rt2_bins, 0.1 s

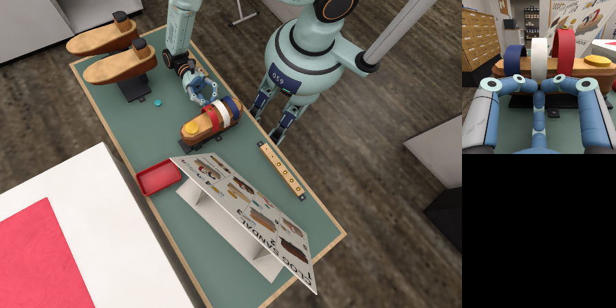R 395 -117 83, 24 97 0, 85 -20 -49, 7, tips 0 -11 133, 10 6 132, -10 6 133. Base. Camera 708 184 746, -31 -17 -94, -65 75 7

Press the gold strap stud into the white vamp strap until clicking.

0 128 130 128 128 128 128 255 128 128 128 127 128 127 129 127 128 128 128 128
